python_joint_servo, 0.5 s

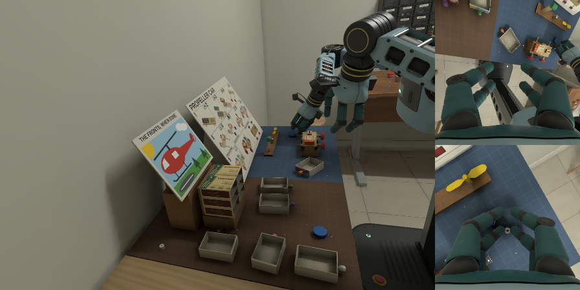R joints 96 28 -101 117 -114 93 29, 457 -94 24, 41 -23 -88, -50 -87 -1, 8, tips 19 -12 131, 19 12 131, -19 12 131, -19 -12 131. L joints 99 94 -66 128 -58 94 -33, 342 281 201, 16 -37 -91, 24 -88 40, 42, tips 19 28 131, 19 -29 131, -19 -29 131, -19 29 131. Torso joints 564. Base. Camera 405 947 450, 35 -84 -41, -94 -32 -14
right.servo_j([1.668, 0.497, -1.768, 2.036, -1.997, 1.627, 0.506])
right.gripper.move(0.008)
right.move_thumb(0.019, -0.012, 0.131)
right.move_index(0.019, 0.012, 0.131)
right.move_middle(-0.019, 0.012, 0.131)
right.move_ring(-0.019, -0.012, 0.131)
left.servo_j([1.722, 1.638, -1.159, 2.234, -1.020, 1.633, -0.575])
left.gripper.move(0.042)
left.move_thumb(0.019, 0.028, 0.131)
left.move_index(0.019, -0.029, 0.131)
left.move_middle(-0.019, -0.029, 0.131)
left.move_ring(-0.019, 0.029, 0.131)
torso.move(0.564)
base.move(0.000, 0.000, 0.000)

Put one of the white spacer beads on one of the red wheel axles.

right.servo_j([1.683, 0.604, -1.790, 2.104, -2.046, 1.531, 0.315])
right.move_ring(-0.019, -0.011, 0.131)
left.servo_j([1.722, 1.638, -1.159, 2.233, -1.021, 1.634, -0.575])
left.move_ring(-0.019, 0.030, 0.131)
